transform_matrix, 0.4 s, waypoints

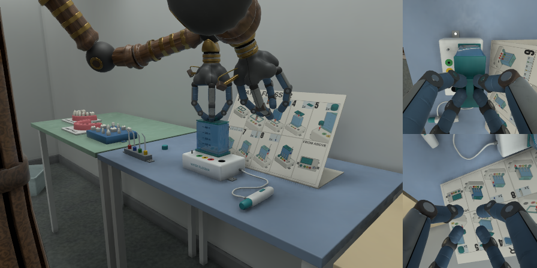R 583 -354 232, 47 -11 -87, 83 40 40, 38, tips 0 -29 179, 29 0 179, 0 29 179, -29 0 179. L 564 -130 188, 2 1 -100, 71 71 2, 19, tips 0 20 177, 19 0 177, 1 -19 177, -19 1 177. Base. Camera -166 -859 365, 66 71 -23, 73 -68 -1
right matrix: -0.306 0.825 0.475 0.583 0.910 0.400 -0.110 -0.354 -0.281 0.398 -0.873 0.232; gripper: 0.038; thumb: 0.000 -0.029 0.179; index: 0.029 0.000 0.179; middle: 0.000 0.029 0.179; ring: -0.029 0.000 0.179
left matrix: -0.708 0.706 0.021 0.564 0.706 0.708 0.011 -0.130 -0.007 0.023 -1.000 0.188; gripper: 0.019; thumb: 0.000 0.020 0.177; index: 0.019 0.000 0.177; middle: 0.001 -0.019 0.177; ring: -0.019 0.001 0.177
base: 0.000 0.000 0.000

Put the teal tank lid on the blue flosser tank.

right thumb: 0.000 -0.028 0.179
left matrix: -0.708 0.706 0.022 0.564 0.706 0.708 0.011 -0.130 -0.007 0.023 -1.000 0.185; gripper: 0.023; thumb: 0.000 0.023 0.178; index: 0.022 -0.001 0.177; middle: 0.002 -0.021 0.177; ring: -0.021 0.002 0.177
